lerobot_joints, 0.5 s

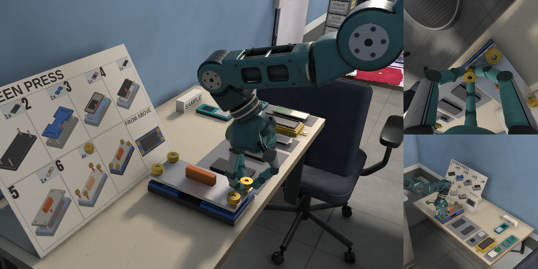R joints -19 41 33 -8 -113 -11, 488 126 903, 1 0 -100, 87 50 1, 22, tips 0 -21 151, 16 9 151, -16 9 151. Torso joints 839. Base. Camera 80 675 1392, 61 -62 -49, -70 -71 3
{"j1.pos": -19.0, "j2.pos": 40.9, "j3.pos": 33.5, "j4.pos": -7.6, "j5.pos": -113.3, "j6.pos": -11.3, "grip.pos": 15, "thumb_x.pos": 0.0, "thumb_y.pos": -20.8, "thumb_z.pos": 151.1, "index_x.pos": 15.5, "index_y.pos": 9.0, "index_z.pos": 151.1, "middle_x.pos": -16.4, "middle_y.pos": 9.5, "middle_z.pos": 151.3, "t1.pos": 839.3, "forward.pos": 0.0, "left.pos": 0.0, "turn_left.pos": 0.0}

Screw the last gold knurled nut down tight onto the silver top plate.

{"j1.pos": -9.8, "j2.pos": 31.8, "j3.pos": 51.0, "j4.pos": 30.8, "j5.pos": -108.5, "j6.pos": 52.4, "grip.pos": 5, "thumb_x.pos": 0.0, "thumb_y.pos": -15.2, "thumb_z.pos": 148.8, "index_x.pos": 8.1, "index_y.pos": 4.5, "index_z.pos": 147.5, "middle_x.pos": -7.5, "middle_y.pos": 3.6, "middle_z.pos": 146.4, "t1.pos": 839.4, "forward.pos": -0.1, "left.pos": 0.0, "turn_left.pos": 0.0}
